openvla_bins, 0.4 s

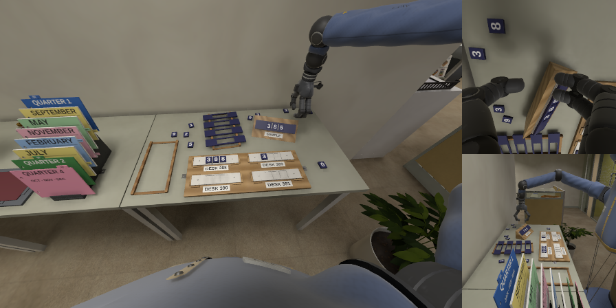R 350 -226 836, -1 65 76, 7 75 -65, 47, tips 0 -35 159, 15 34 160, -15 35 161. Base. Head 1 50. Camera 606, 0 -64 -76

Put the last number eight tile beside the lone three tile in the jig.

173 100 183 128 128 128 80 128 128 128 128 128 128 128 128 128 128 128 128 128 128
